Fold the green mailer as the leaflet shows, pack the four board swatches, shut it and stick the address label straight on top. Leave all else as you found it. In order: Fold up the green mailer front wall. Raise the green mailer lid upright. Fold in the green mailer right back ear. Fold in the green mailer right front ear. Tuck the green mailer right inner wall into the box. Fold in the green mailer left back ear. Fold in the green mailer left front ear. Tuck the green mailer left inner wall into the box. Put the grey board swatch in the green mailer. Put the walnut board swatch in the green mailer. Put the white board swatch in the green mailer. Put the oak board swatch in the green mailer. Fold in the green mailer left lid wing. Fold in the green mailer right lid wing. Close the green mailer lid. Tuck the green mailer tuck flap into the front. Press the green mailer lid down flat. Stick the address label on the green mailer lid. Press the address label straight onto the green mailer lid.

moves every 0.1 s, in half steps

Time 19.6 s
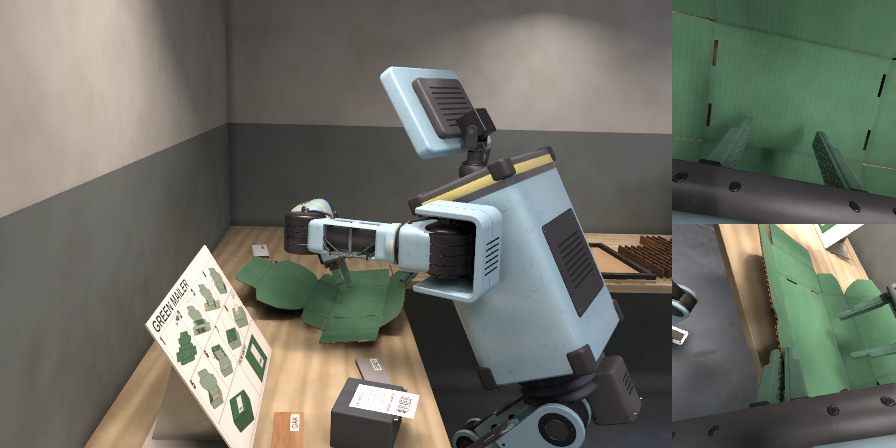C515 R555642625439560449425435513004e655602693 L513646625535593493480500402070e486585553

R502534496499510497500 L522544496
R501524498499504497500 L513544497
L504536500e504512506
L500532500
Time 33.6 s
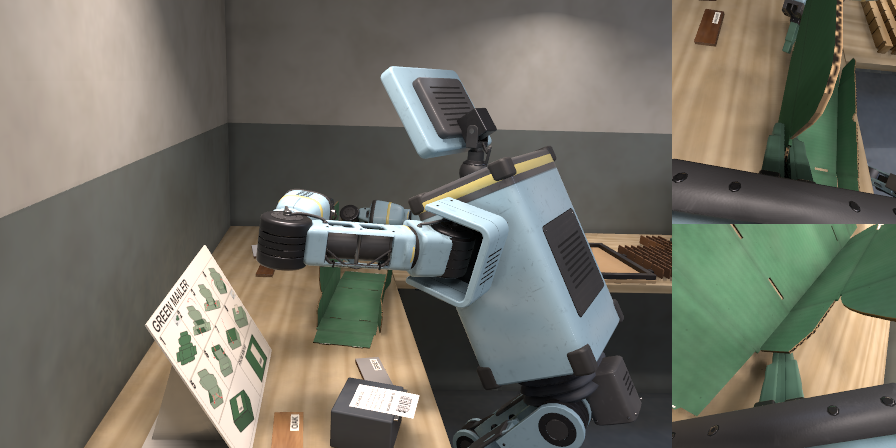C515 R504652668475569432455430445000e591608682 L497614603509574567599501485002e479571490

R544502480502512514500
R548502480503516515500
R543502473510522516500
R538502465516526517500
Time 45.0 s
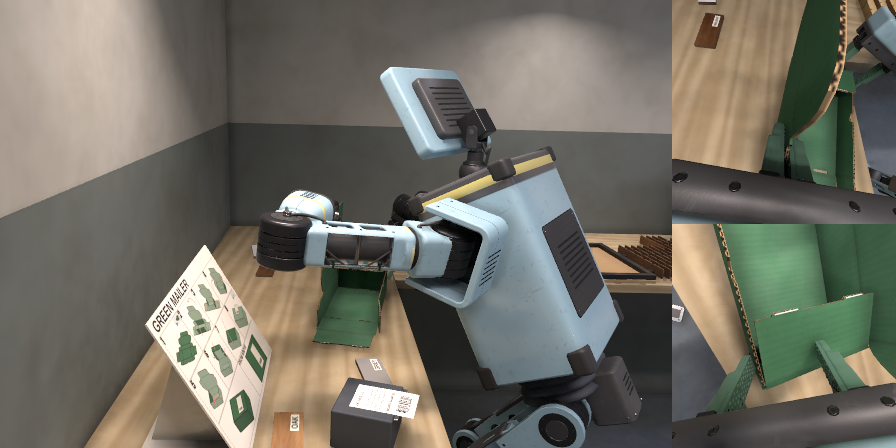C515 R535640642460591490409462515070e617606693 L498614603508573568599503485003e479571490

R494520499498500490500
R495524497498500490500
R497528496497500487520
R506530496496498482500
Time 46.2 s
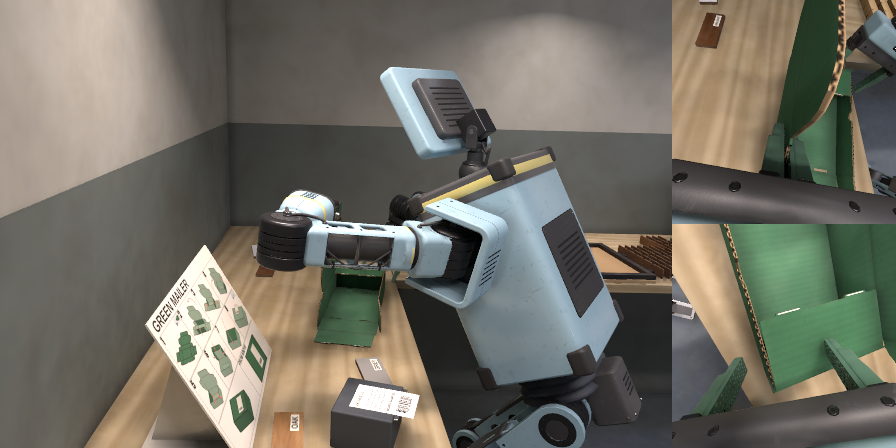C515 R537642641464593490407466516091e616607693 L498614603508573568599503486003e479571490

R504502502
hold
hold
R501504503499498497500
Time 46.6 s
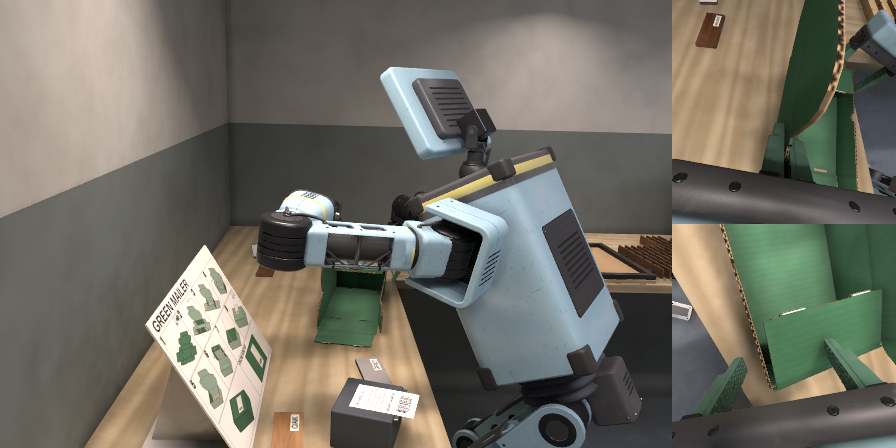C515 R537641641463592490408465516090e617607693 L498614603507573568599503486002e479571490

hold
R502510501498498495500
R501516498498496490500
R501520498497496487500
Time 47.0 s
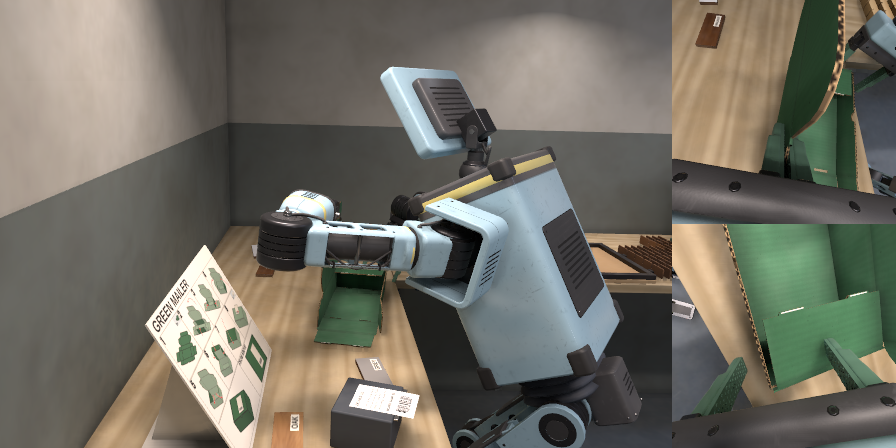C515 R537642641465593489407467514090e616607693 L498614603507573568599504486002e479571490

R501520498497498487500
R501518498497500487500
R501514498497500487500
hold
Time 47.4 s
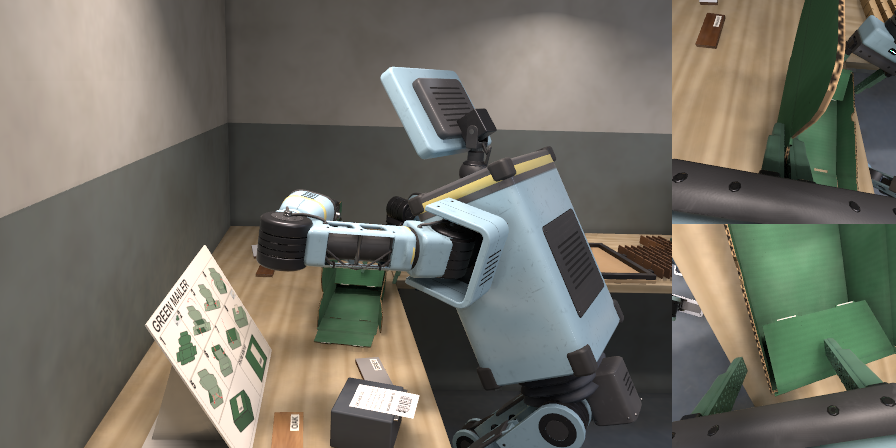C515 R537644641471595488405473514090e614607692 L498614603507573568599504486002e479571490

hold
R500514513505466498500e507492504
R500516527514434503500e512486506
R494514533518424505500e510484507
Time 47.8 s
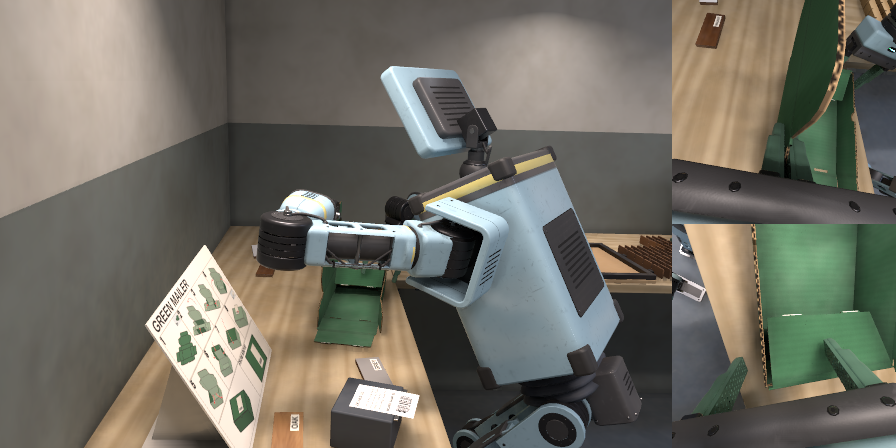C515 R537644643473595487405471489089e615605693 L498614603507573568599504486002e479571490

R490512533520422506500e504484506
R484510532520422506500
R480508530520424506500
R477506528521424508500
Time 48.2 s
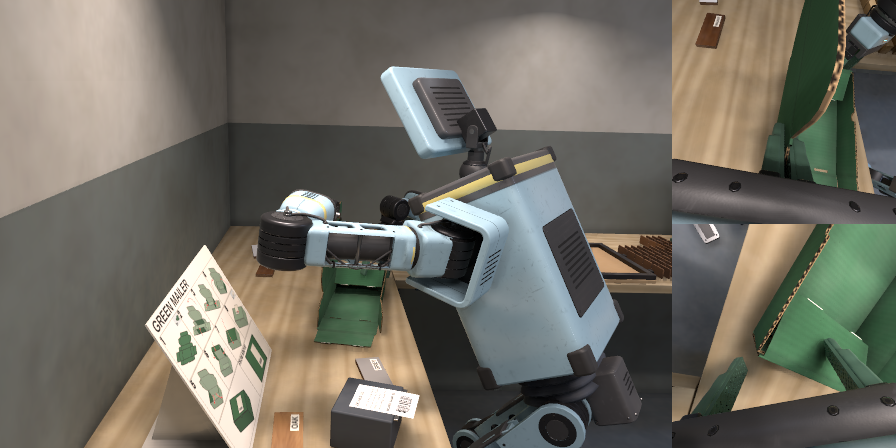C515 R535645649475596485430472434090e615602694 L498614603507573568599504486002e479571490

R474504525521424508500
R470502519521424508500
R471500512519428507478e472482497
R476502499510456507500e479490496
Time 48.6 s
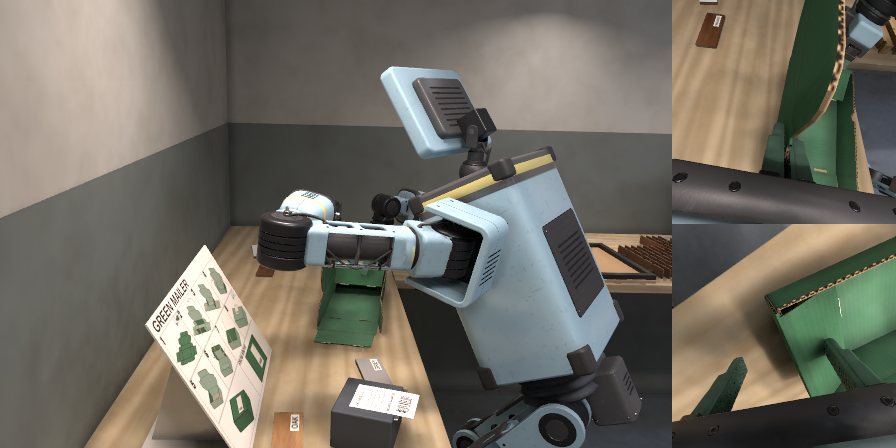C515 R529644652477596485480480404088e611600693 L498614603507573568599503486002e479571490

R482504486499486506460
R489504481496500507473
R493506483498504508478
R493510487499504511500
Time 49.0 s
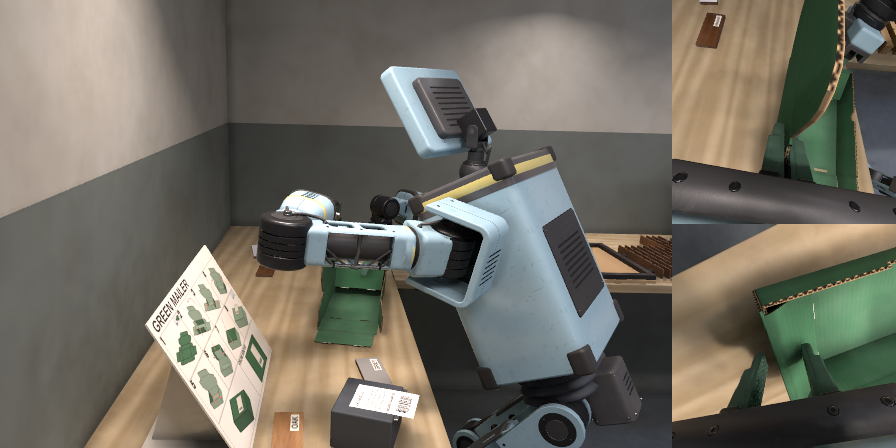C515 R526644648472594482486478403037e610601693 L498614603507573568599504486002e479571490

R491514491503504513500
R487522495509504513500
R484528501515504514500
R478530504524504519500
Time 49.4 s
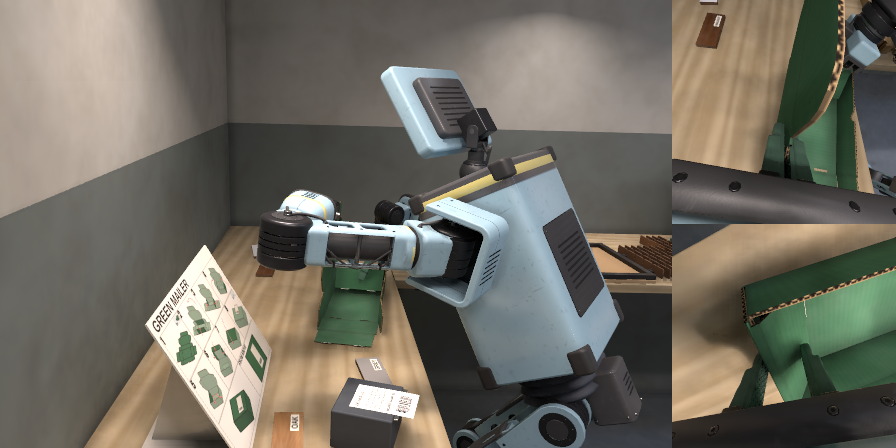C515 R524647646462592488486482403037e611604692 L498614603507573568599504486002e479571490

R472530506529504522500
R468526506526502520500
R469520509520502517463
R478512516512502511500
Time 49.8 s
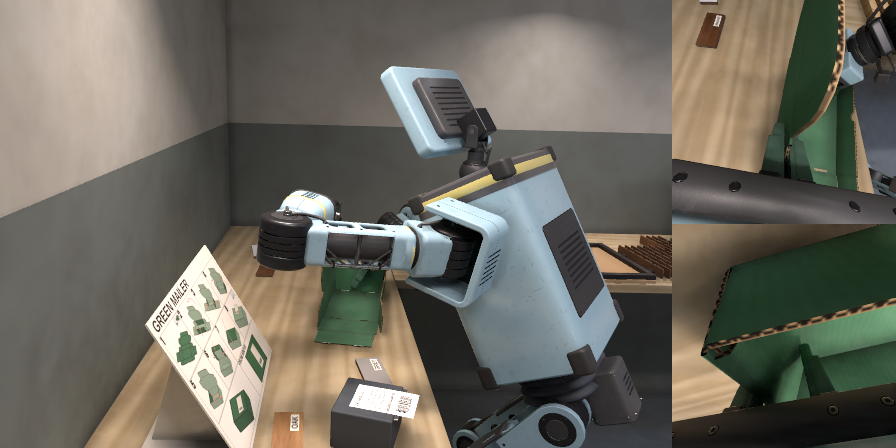C515 R518652648449586506485499401030e609608690 L498614603507573568599504486002e479571490

R490506515
R493504514
R495502513
R495500509
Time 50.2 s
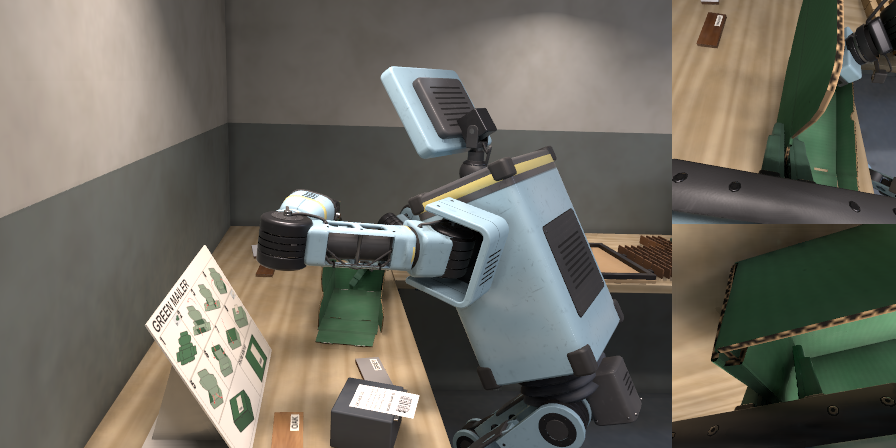C515 R518652649447585505486497401020e610607691 L498614602507573568599503486003e479571490

R496498507
R495498504
R495496497
hold
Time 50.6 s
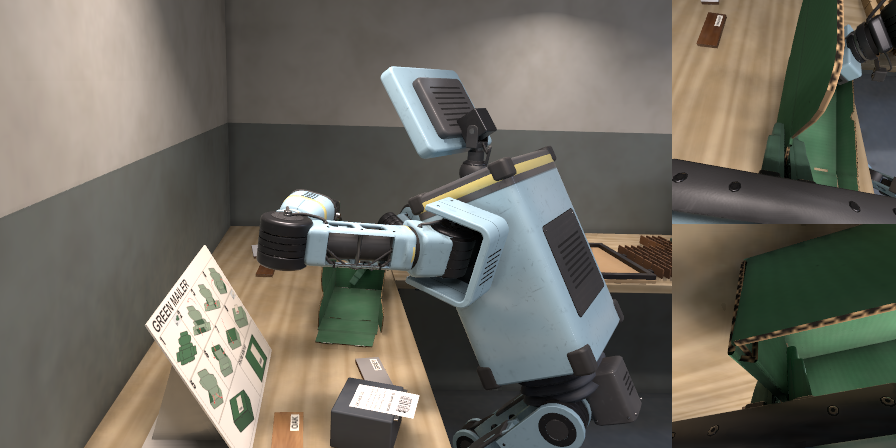C515 R518652651447585507486499401009e610607691 L498614602507573568599504486003e479571490

hold
R495502497502500501508
R495514497
R495526497
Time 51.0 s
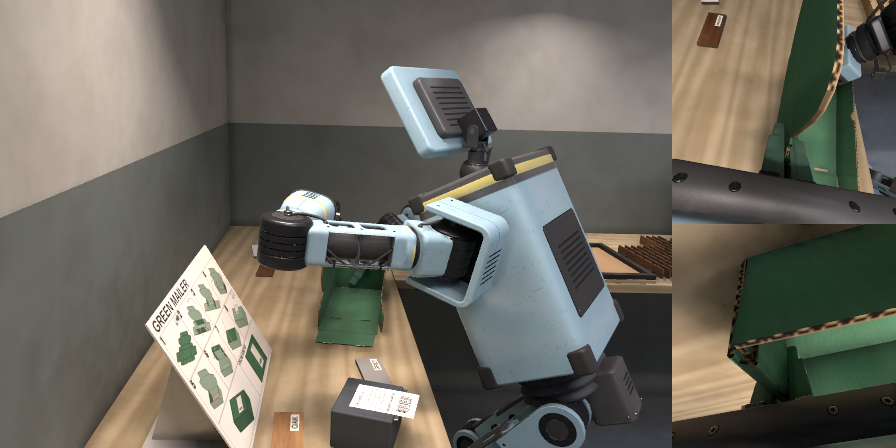C515 R518652651447584507487500401010e610607691 L498614602507573568599504486003e479571490

R496536495
R497530496
R497528496
R497526496
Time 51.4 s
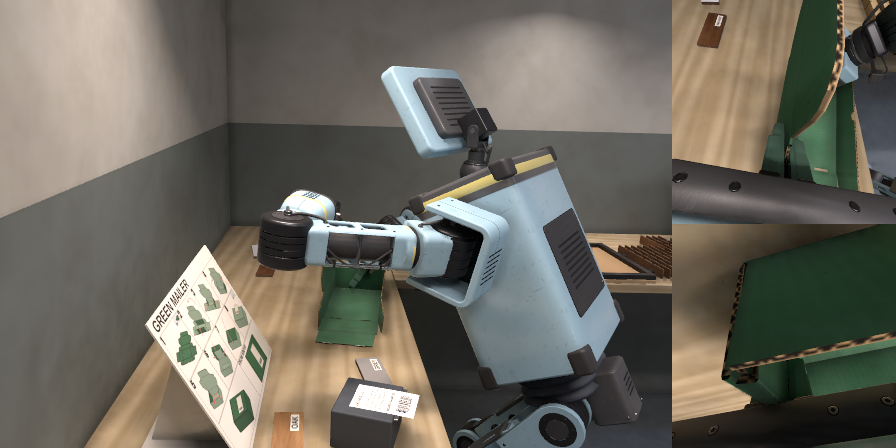C515 R518654651447585507487500401010e610608690 L498614602507573568599504486003e479571490

R497528496
hold
hold
hold
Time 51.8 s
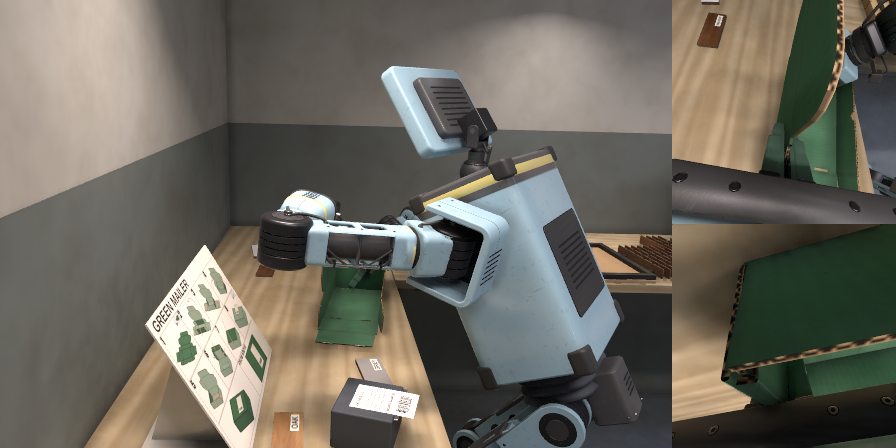C515 R518654651448585507487500401009e610608690 L498614602507573568599504486003e479571490

R499520497500502500490 L508524502494504490527
R502514496 L508520497
R502512496 L500486482498502495500
L498454456
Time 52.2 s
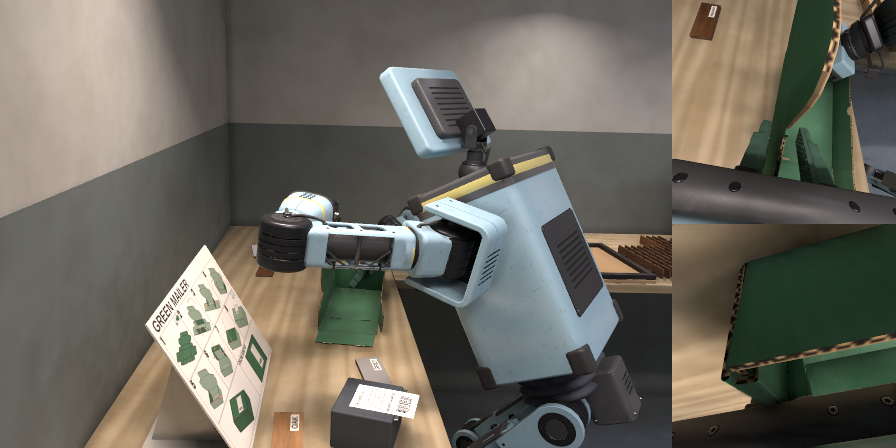C515 R518654651448585507487500401009e610608690 L499614599510574566599500485030e480571489

L497442445
R501512503499504502500 L493448452499504502500
R492510529499510502500 L485472477499518511500
R483510561502516501500 L479498503499532520500e498494508
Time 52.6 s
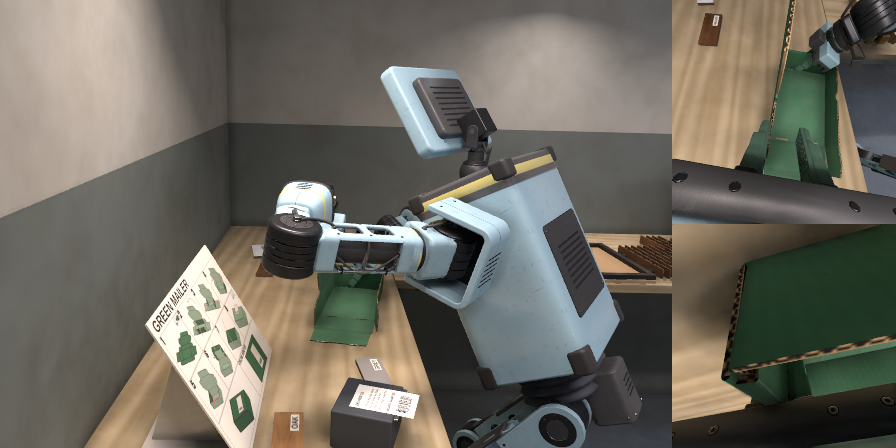C515 R517654654448585509482500402009e611609690 L497605591512575565597506476030e484570479

R476508578502518501500 L476510517499538524500
R478508579502518501500 L476510517499538524500
R478506579502518501500 L477512515499538524500
R479506572502516501500 L475512514499538524500
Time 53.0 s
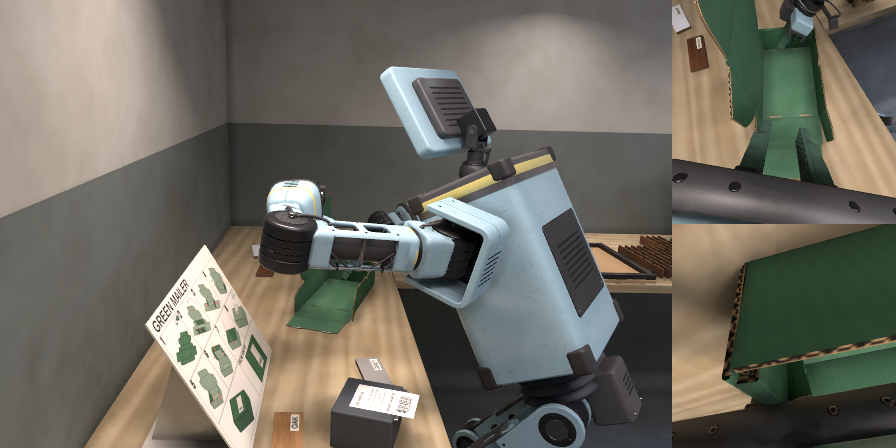C515 R512654670450585516470500405009e611607691 L492607594516578561583522449030e482570484

R487508547501510503500 L475512514498540526500
R495510518502504501500 L475510514500540527500
R499512506504502500500e496496500 L477510515501538525500
R500514504507500499500e496498500 L478512513499538524500
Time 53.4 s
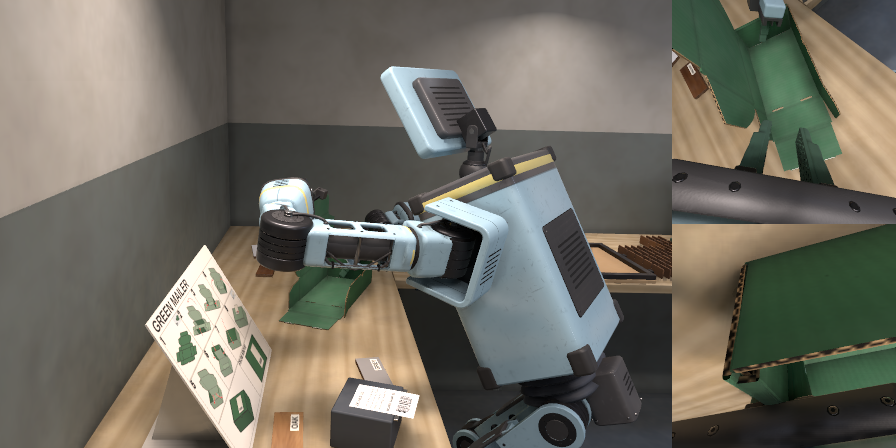C515 R510654674451585518467501405009e610606691 L487609597518581555559536428030e479571490

L480514512499540524500
L483516511499538524500e493496523
L488516510500538527500
L494520508498536526470
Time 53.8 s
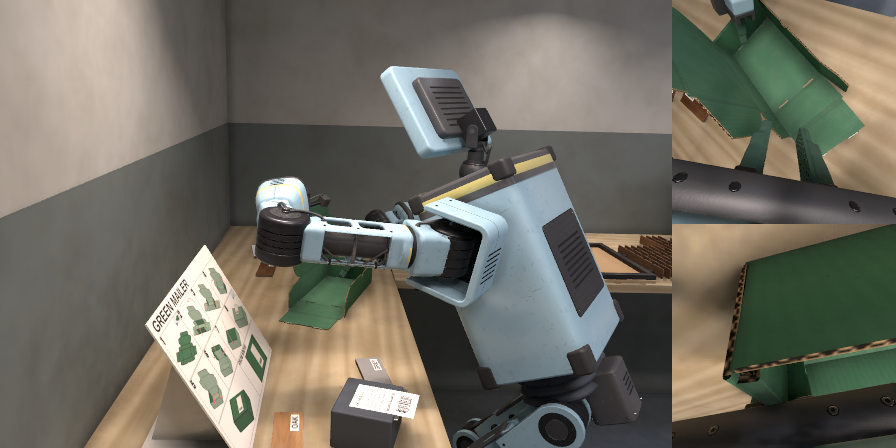C515 R510654674451585518468501405009e610606691 L484613599517585549527544414027e478571495

L511548505492522516500
L530574502485506508500
L548586498481498506500
R500514504504502500500 L553578493484496505500e495508527
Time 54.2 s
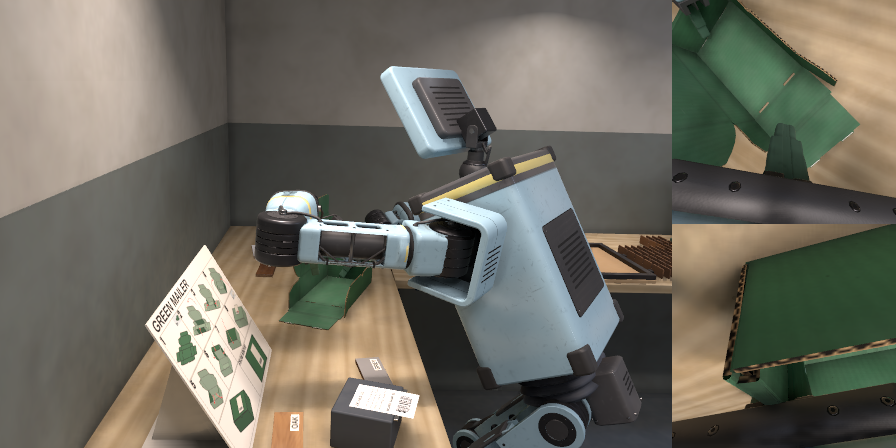C515 R510654674451585518468501405009e610606691 L492628599514591538519535408000e477573501

L535548493490498502500e497504514
Le499500502
hold
hold
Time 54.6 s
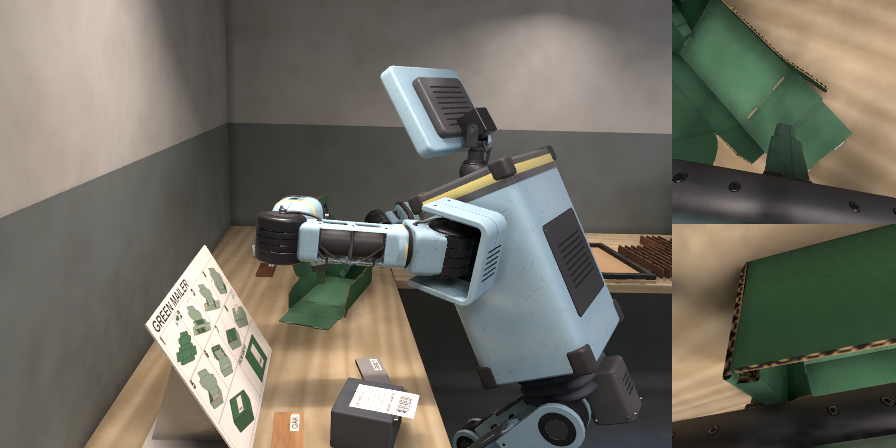C515 R510654674451585518468501405009e610606691 L495632598513592536520533408000e476573503

L462518501520504497500
L421530500541508494500
L404536498546508494500
L404536503543508495500
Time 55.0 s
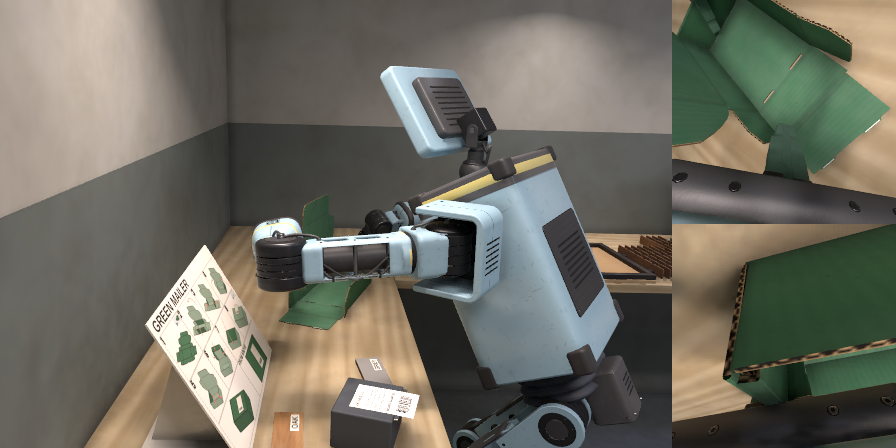C515 R510654674451585518468501405009e610606691 L479638598519579558517556419000e478583492

L404542516530504498500
L410550531517500502500
L445548546511498505500e492532546
L480544553509494509500e493518539
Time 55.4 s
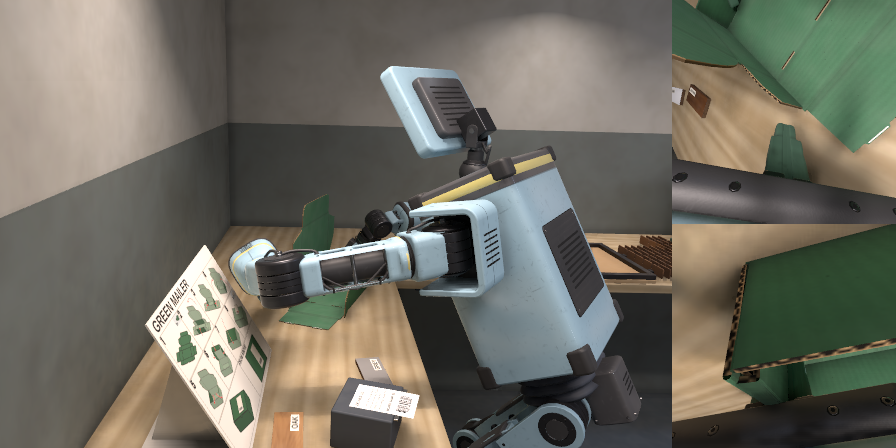C515 R510654674451585518468501405009e610606691 L464648606518571569516567427000e478592496

L518534545507490513500
L543522531506488514500
L551508515507488513500e496470498
L547502501505490512500
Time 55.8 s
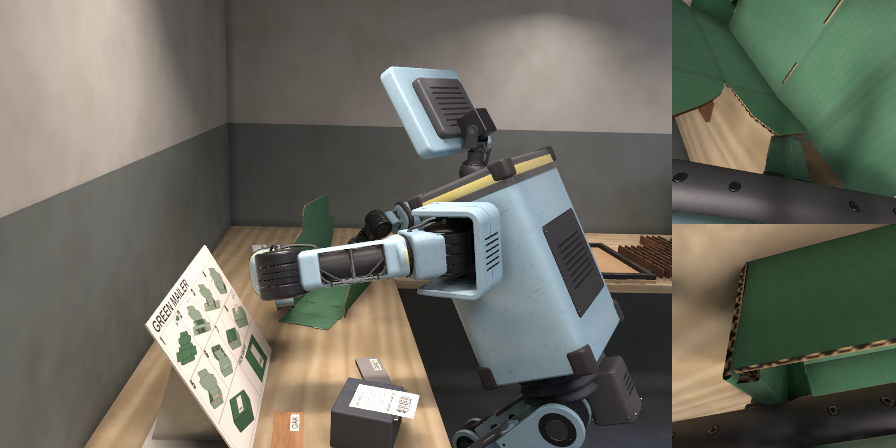C515 R510654674451585518468501405009e610606691 L472652611505568573515572432000e477591499

L544502498503490511500
L542504501501488512500
L537502507497484514500
L530500511496482516500e507552508
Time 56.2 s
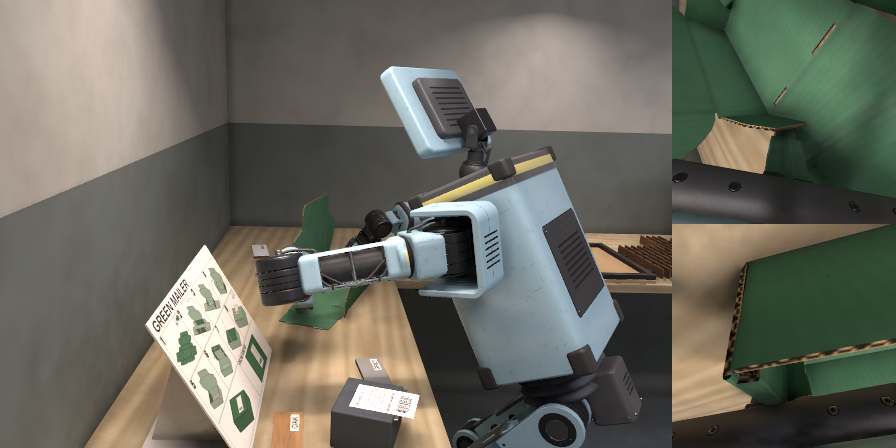C515 R510654674451585518468501405009e610606691 L481652611490568572514573433000e478593498

L529500517496480516500e508558520
L535500529494478520500e504550549
L535498545492478521500e501536581
L526498558490482515500e501520599
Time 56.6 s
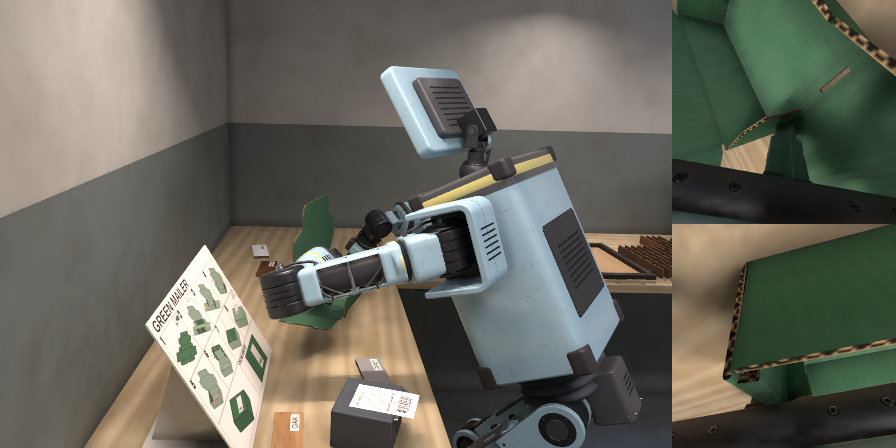C515 R510654674451585518468501405009e610606691 L488652618470569566514572432000e479603508

L510502564484486514500e500496610
L494502560477490518500e503480609
L483502552471494521500
L476502542465498525500
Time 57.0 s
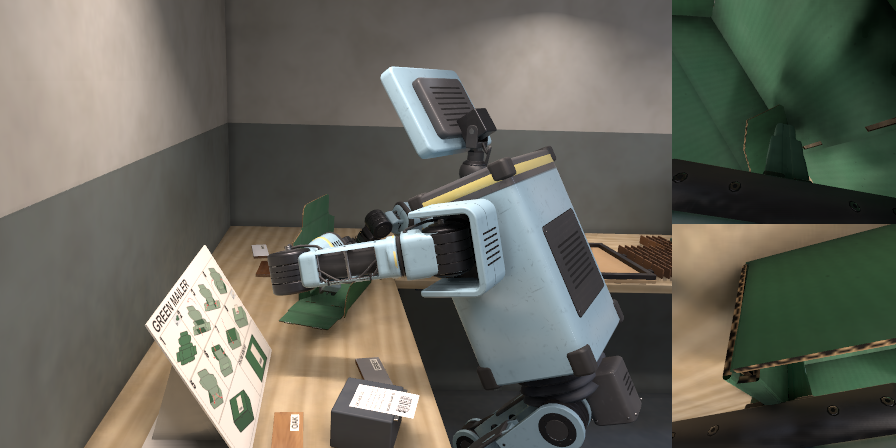C515 R510654674451585518468501405009e610606691 L487652630456574550510560420000e480601531

L480500530468502524500
L488500514482502513500
L503490499495500497500
R499514502 L521464481497500480500
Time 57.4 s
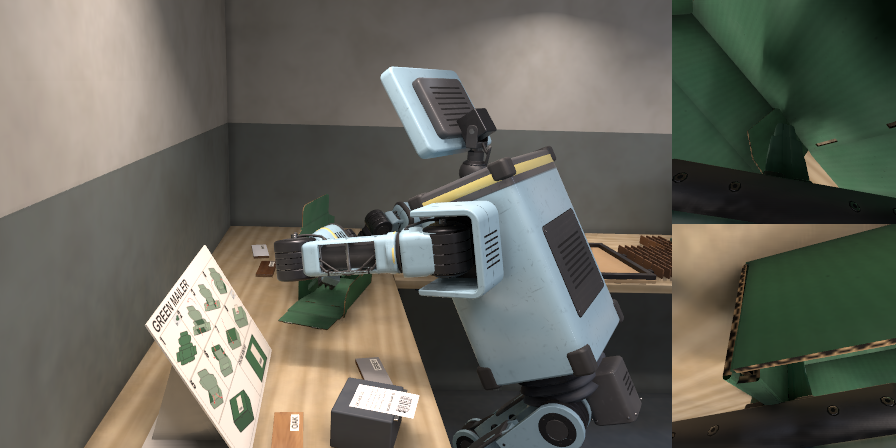C515 R510654674451585518467501406009e610606691 L486650632453578541506550414000e482597540

L537442472495502470500
L544434466497502467500
L545438465498496465540
L545456460495484466540
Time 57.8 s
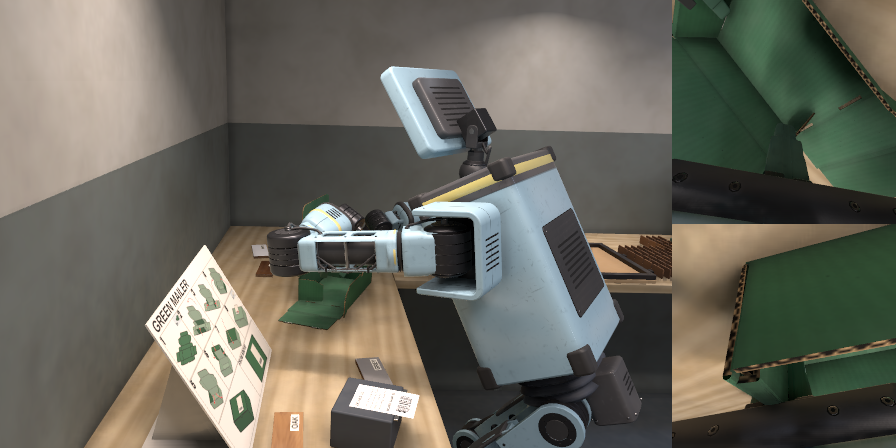C515 R510654674451585518467501406009e610606691 L496636625472588539520545413005e479590534

L550474456493472470540
L553490453495464470540
L551498452494460472540e500506496
L551500452494458472534e500504496
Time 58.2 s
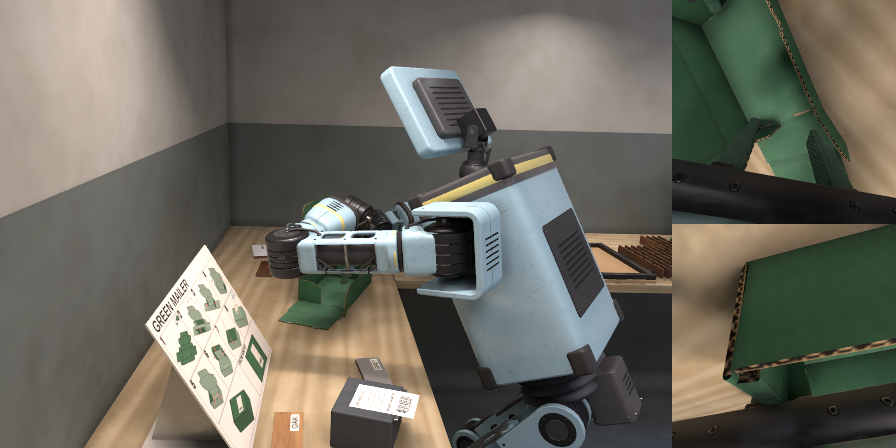C515 R510654674451585518467501406009e610606691 L507634614483594529551534421062e478590532

L554500451494456472500
L554502451493456474500
L551502452493458474500
L550500454493458474500
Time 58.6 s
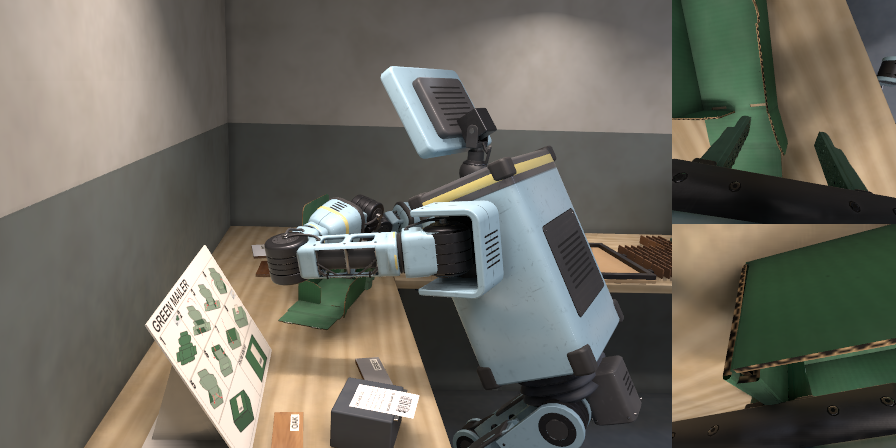C515 R510654674451585518467501406009e610606691 L519634603494598521580518442074e478593531

L553500453493458474500
L555498454494458472500
L548512459494464477500
L531548475497480487500
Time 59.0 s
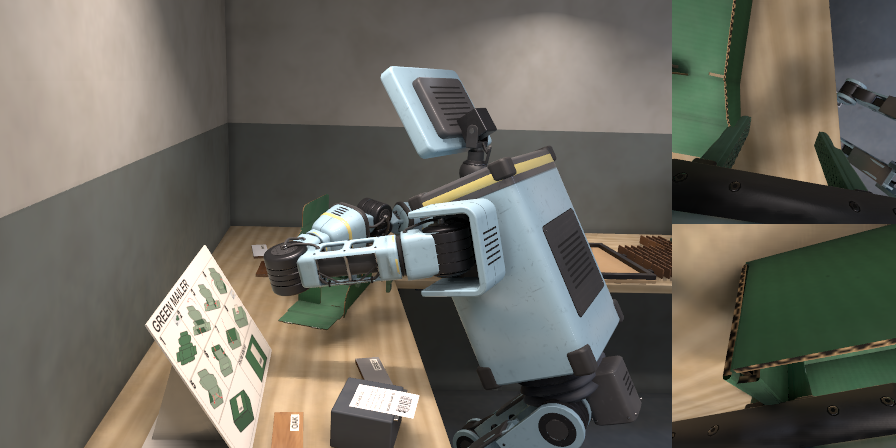C515 R510654674451585518467501406009e610606691 L530636594505598517594501467074e479598528

L515578488e507542481
L504588497e509542482
L486576506
L455540518
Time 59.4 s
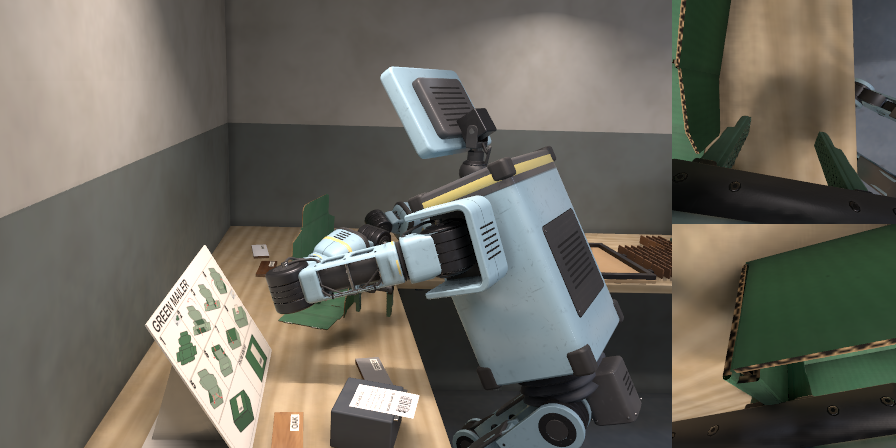C515 R510654674451585518467501406009e610606691 L529653594506598517595500468074e481607524

L433510526
L427500537
L436500546497500501500
L452500559494500504500
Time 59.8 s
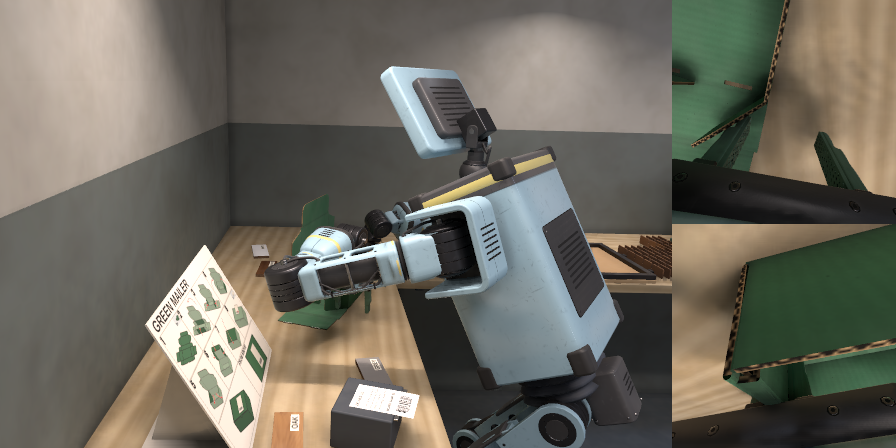C515 R510654674451585518467501406009e610606691 L515653602506599515595500468074e480605523

L471500570491500504500
L493500575487500504500
L509500574484500505500
L517502576486500506500
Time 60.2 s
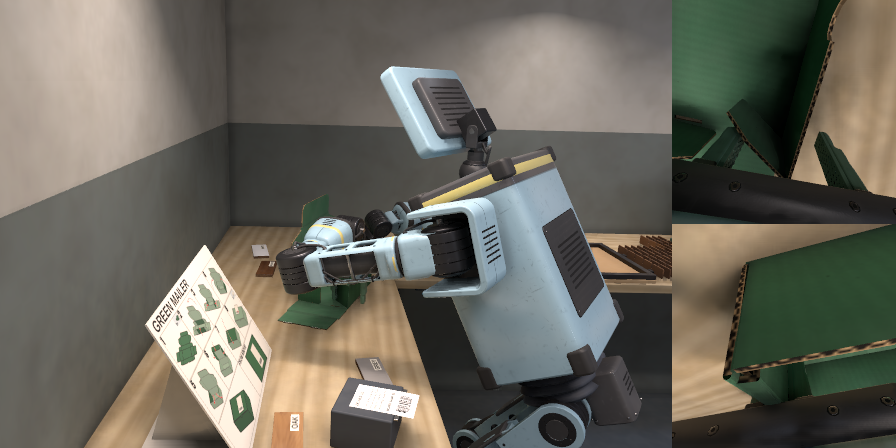C515 R510654674451585518467501406009e610606691 L514653618503600504595499468074e484603542

L515502564488500505460
L508500533494500504460
L503500508499500502460
L498500499502500501467
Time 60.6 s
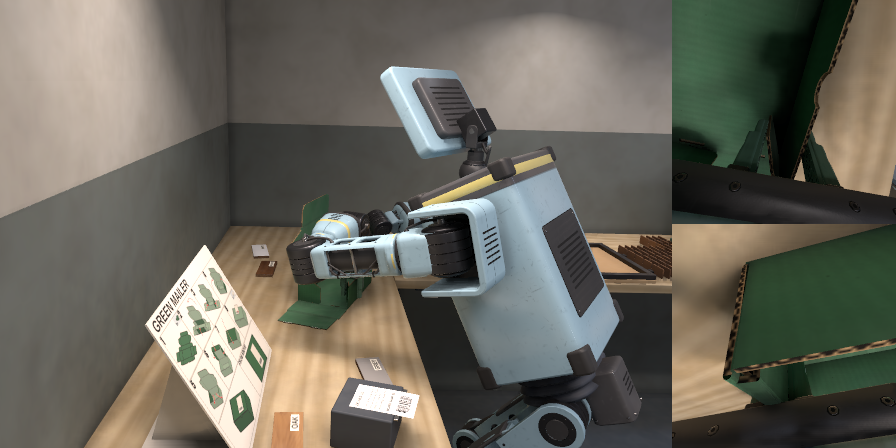C515 R510654674451585518467501406009e610606691 L516653625500600500595500468030e489601553

hold
hold
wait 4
L492500503498500499540
L472494511498500499540
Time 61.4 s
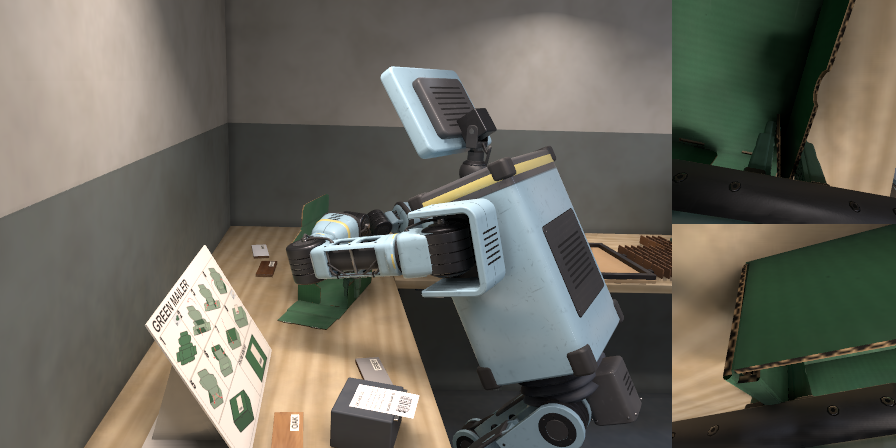C515 R510654674451585518467501406009e610606691 L516653625500600500595500468025e489601553

L467474512500500500540
L482436500501500498535
L495412479505500498540
L491418455513500496540
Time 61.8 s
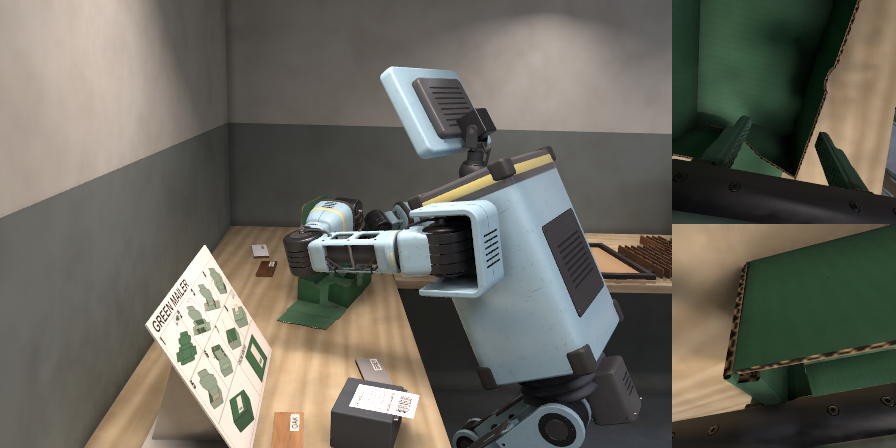C515 R510654674451585519467501406009e609606691 L511640624500600502595500468083e486595551

L479440431522500491527
L467466411533500488500
L461482400539500484500e468518320
L458486393539500484500
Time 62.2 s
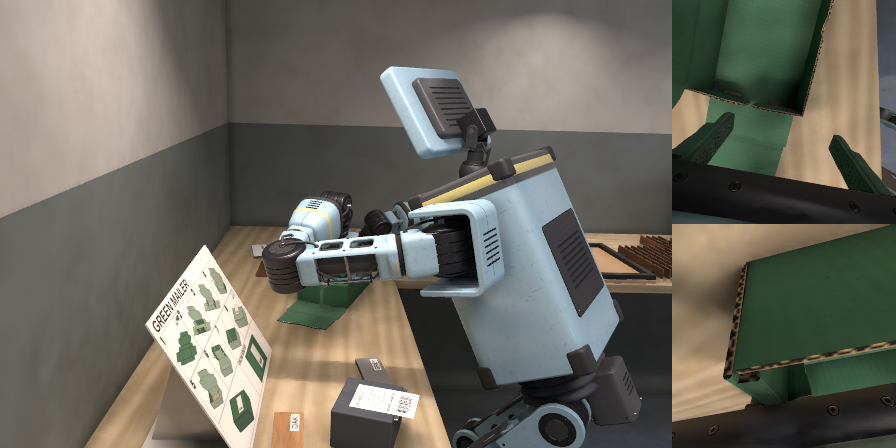C515 R510654674451585518467501406009e610606691 L505631606508596525595500468110e477596521

L465488410533500488500
L482494452519502494500
hold
hold
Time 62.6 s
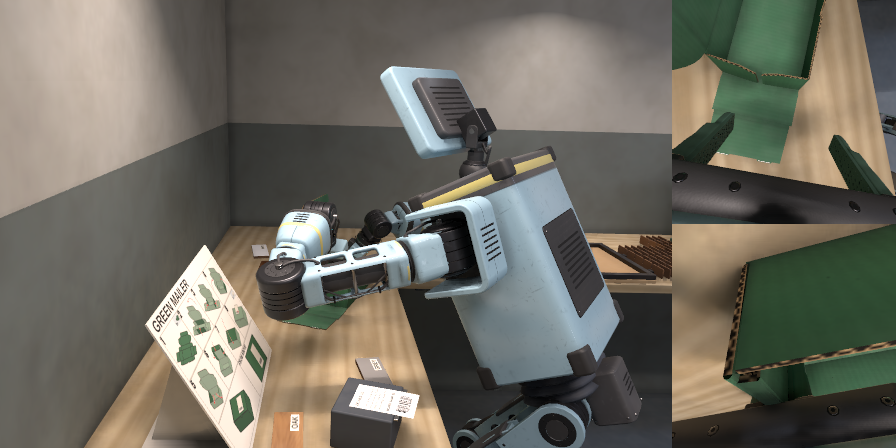C515 R510654674451585518467501406009e610606691 L500629594513590541594501467110e479598498

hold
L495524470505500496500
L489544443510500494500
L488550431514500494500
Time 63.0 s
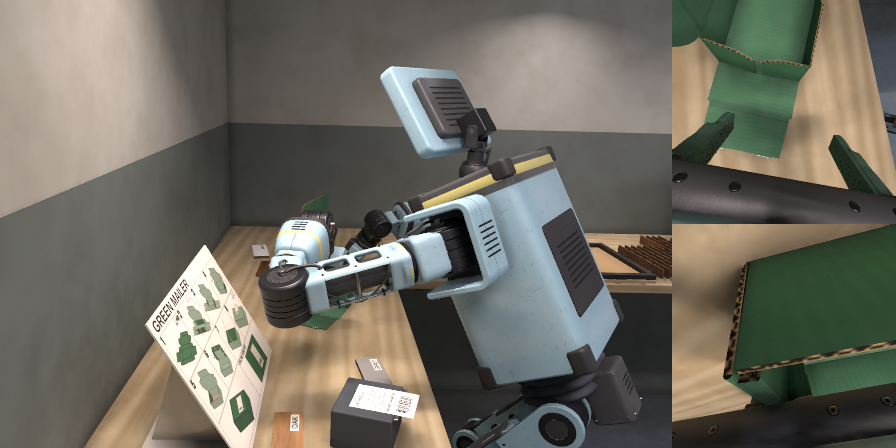C515 R510654674451585518467501406009e610606691 L499634588516589544594499467110e482599489

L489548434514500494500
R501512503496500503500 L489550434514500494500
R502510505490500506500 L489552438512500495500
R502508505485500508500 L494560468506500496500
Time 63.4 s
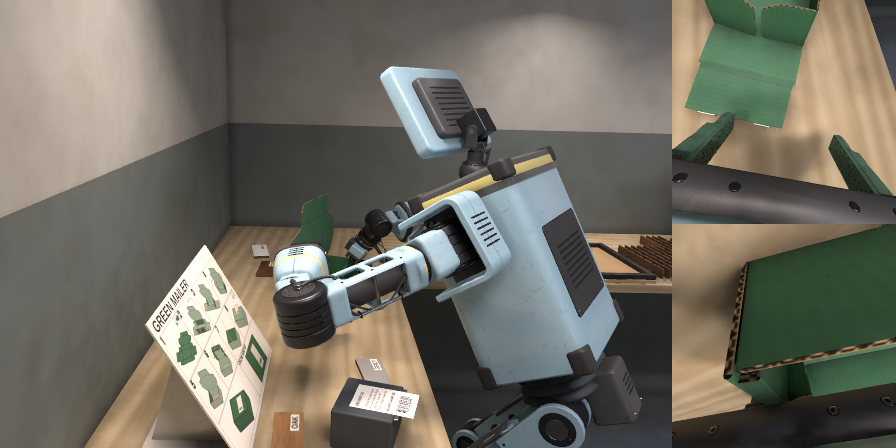C515 R510654674450585515467497406009e611606691 L497644573519583553594499467110e491597467

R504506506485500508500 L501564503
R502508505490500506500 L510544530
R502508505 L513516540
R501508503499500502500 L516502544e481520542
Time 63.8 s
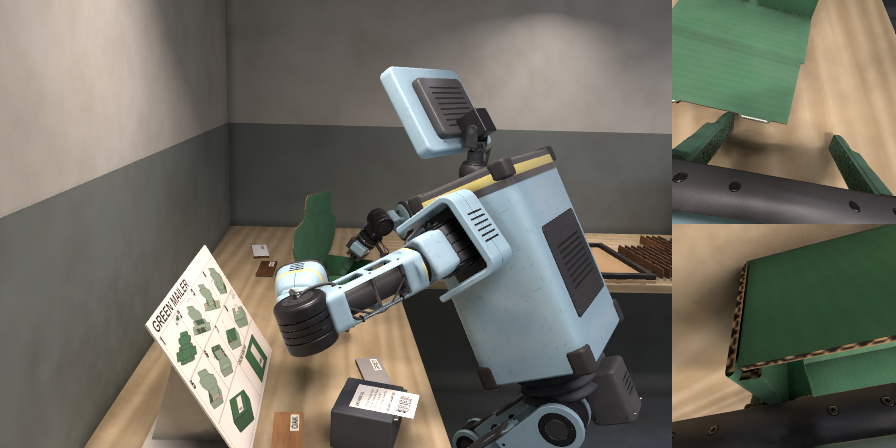C515 R510654674447585509467489406009e613607692 L499654577520582553594499467110e491603471

L514498543e482516540
R500508500507500499500 L514480543503500504500
R501510498515500497500 L513462540504500506500
R499510497518498496500 L513448540503500513500
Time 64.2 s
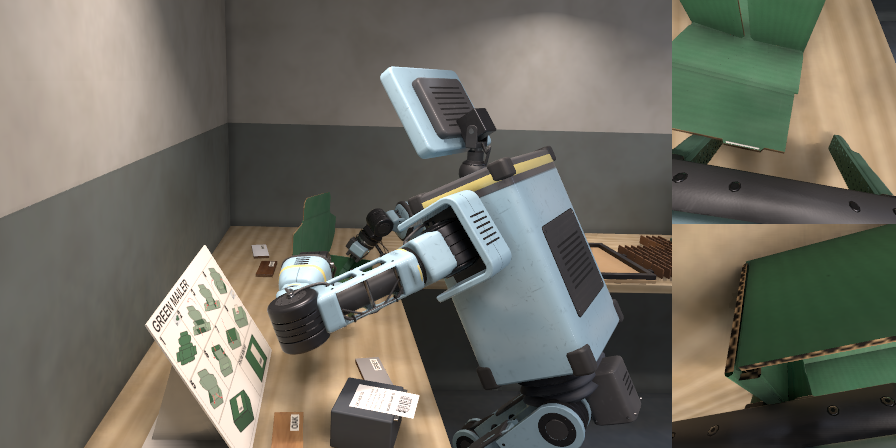C515 R510654674449585514466495406009e612607692 L502649586518582555594502467110e487605479

R499512497516498495500 L514448543500500518500
R501512498510500498500 L513456545497498523500
R500512500504500500500 L514464543494498526500
L513474540489498526500
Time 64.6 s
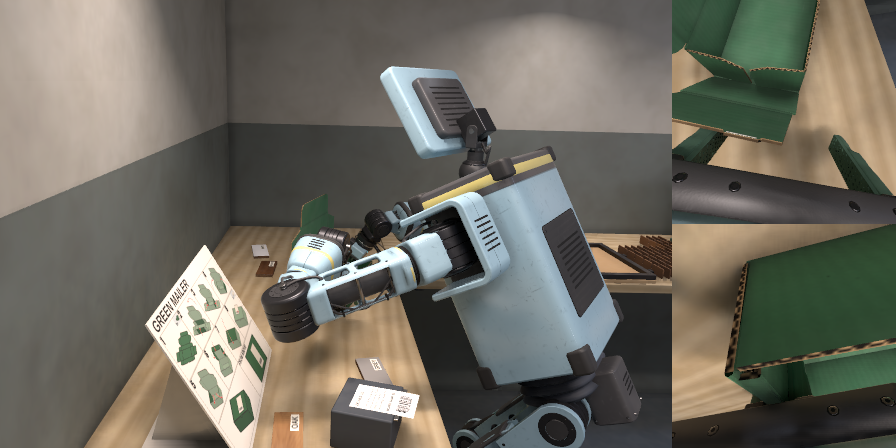C515 R510654674451585518467501406009e610606691 L505640595503585553593516468110e482606493

L510482539486496527500
L508486538485494526500
L510490539481492524500
L510492541479492523500e496478613
